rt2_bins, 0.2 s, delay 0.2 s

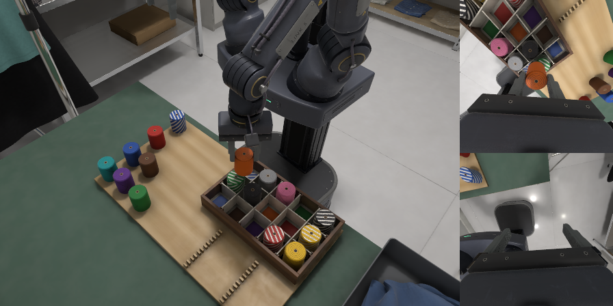R 281 -301 261, 0 0 -100, 0 -100 0, 110. L 436 232 156, 0 0 -100, 76 -65 0, 44. Base. Camera 806 611 780, -43 -49 -76, -75 66 -1

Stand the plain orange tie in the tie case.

0 128 128 128 128 128 128 0 129 156 122 128 128 128 165 128 128 128
